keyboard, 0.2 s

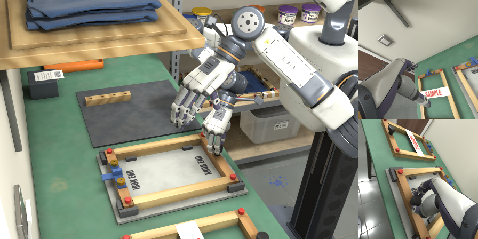R 168 847 1109, 0 100 0, -50 0 -87, 26, tips 15 25 124, 25 66 126, 6 66 125, -10 43 56, -22 41 51. L 63 512 798, 0 100 0, 83 0 56, 96, tips 15 12 123, 21 -106 124, 4 -106 125, -13 -107 122, -28 -104 102. Base. Camera 924, 3 56 83, 100 -5 0

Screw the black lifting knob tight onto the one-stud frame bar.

R> a1 f1 w1 q3 z2 thumb -3 -11 2 index 1 7 2 middle 0 6 1
